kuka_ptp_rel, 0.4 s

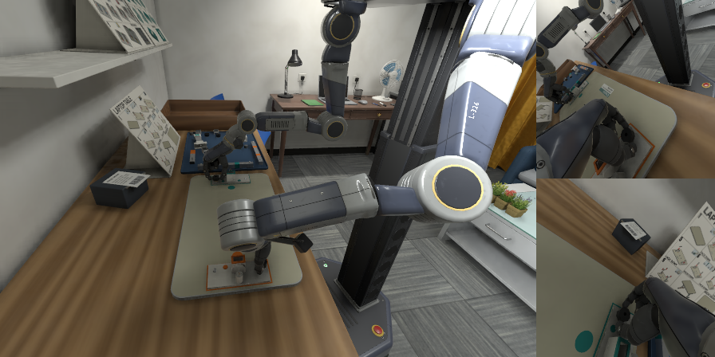R joints 31 -2 -14 90 -3 -51 4, 453 -311 833, 0 0 -100, 94 -34 0, 15, tips 14 26 124, 15 67 125, 7 44 63, -10 41 56, -22 42 51. L joints 23 45 -67 46 79 -87 -113, 452 113 832, -1 0 -100, 61 79 0, 15, tips 15 -26 124, 15 -69 125, 7 -44 66, -10 -41 58, -22 -40 52. Torso joints 709. Base. Camera 630 470 1298, -39 -77 -51, -91 42 5

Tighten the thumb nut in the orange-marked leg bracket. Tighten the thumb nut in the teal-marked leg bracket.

R: PTP_REL {A1 4.30, A2 4.58, A3 5.12, A4 -2.35, A5 25.81, A6 -9.59, A7 -43.99}
R: GRIP(17.4)
R: SET_thumb({thumb_x 0.0, thumb_y -1.6, thumb_z -0.2})
L: PTP_REL {A1 18.25, A2 -11.86, A3 -1.43, A4 20.90, A5 -10.31, A6 13.16, A7 31.90}
L: GRIP(17.3)
L: SET_thumb({thumb_x -0.1, thumb_y 1.6, thumb_z 0.0})
L: SET_index({index_x -1.0, index_y -1.7, index_z 0.2})
L: SET_middle({middle_x -1.0, middle_y 0.2, middle_z 4.0})
L: SET_ring({ring_x 0.1, ring_y 0.3, ring_z 1.3})
L: SET_little({little_x 0.3, little_y 0.3, little_z 5.1})
